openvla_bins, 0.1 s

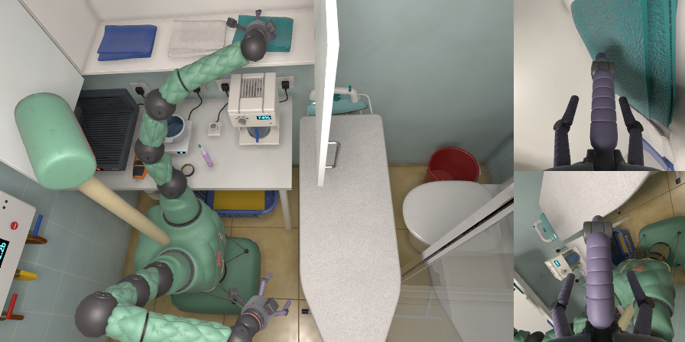R 52 379 1118, 42 -22 88, 14 97 18, 102. L 13 -509 1246, 9 -59 80, 9 81 58, 80. Camera 2297, -12 -43 -89

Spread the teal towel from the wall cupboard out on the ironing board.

128 128 128 128 128 128 255 128 128 130 128 128 128 199
